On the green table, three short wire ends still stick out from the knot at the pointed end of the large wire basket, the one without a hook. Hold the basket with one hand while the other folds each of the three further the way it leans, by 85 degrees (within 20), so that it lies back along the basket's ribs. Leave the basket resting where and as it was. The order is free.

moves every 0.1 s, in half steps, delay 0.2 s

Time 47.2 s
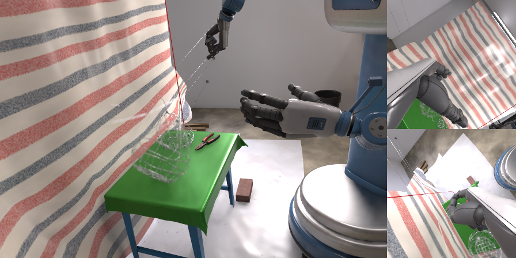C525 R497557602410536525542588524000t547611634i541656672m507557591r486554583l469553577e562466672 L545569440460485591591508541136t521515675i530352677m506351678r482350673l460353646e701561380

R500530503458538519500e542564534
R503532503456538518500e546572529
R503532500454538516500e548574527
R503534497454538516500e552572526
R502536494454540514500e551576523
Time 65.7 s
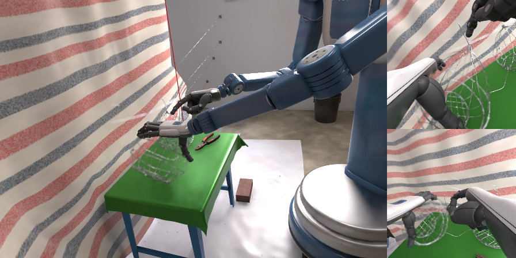C525 R477628547453567442412469536000t547610634i541656672m507557591r486554583l469553577e630610625 L449648514456589515582546465136t521551650i529315648m506318652r481312641l458328625e580557437

hold
R500502494
Ri500498501
hold
R500502497
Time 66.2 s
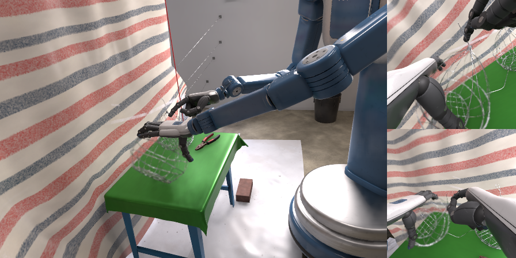C525 R474629545453567442412469536000t547610634i541657672m507557591r486554583l469553577e628612622 L449648514456588515581546465136t521551650i529315648m506318652r481312641l458328625e580557437

R498506493
R496508486i500497501
R496510483
R497512485 L504516498
hold
R501504493i500496502
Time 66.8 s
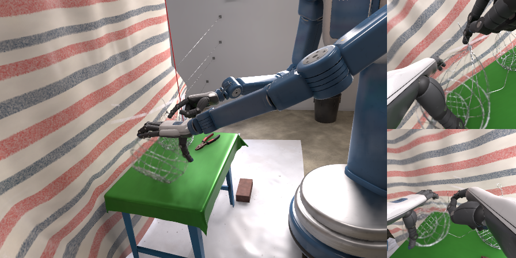C525 R473631543453566442412469536000t547610634i541657672m507557591r486554583l469553577e628613620 L449648513456588515581547465136t521551650i529315648m506318653r481312641l458328625e580557436

hold
hold
R502506491
R503510487
R503514484i500495502
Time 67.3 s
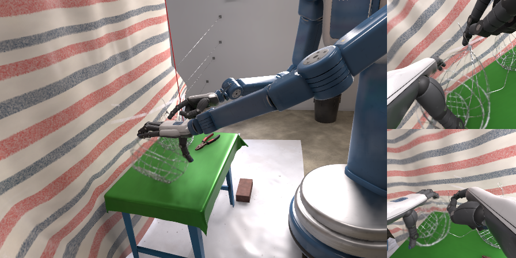C525 R473631543453566442412469536000t547610634i541657672m507557591r486554583l469553577e628613619 L449648513456588515581547465136t521551650i529315648m506318653r481312641l458328625e581558436

R502512486
R502508488
R504504493
R507498501i500494502
R512492508
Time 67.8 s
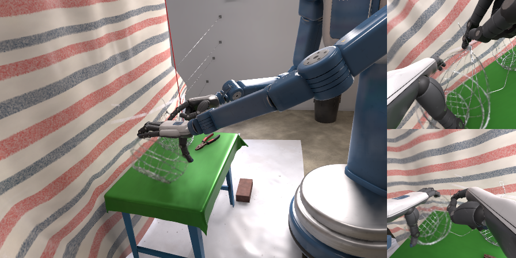C525 R474633541452566442412469536000t547610634i541658672m507557591r486554583l469553577e628614616 L449648513455588515581547465136t520551650i529315648m506318653r481312641l458328625e581558436

R515486516i500494502
R520480520i500495501 L503516500
R526482519i500499500
R532486514i500503499
R538494508i500505499
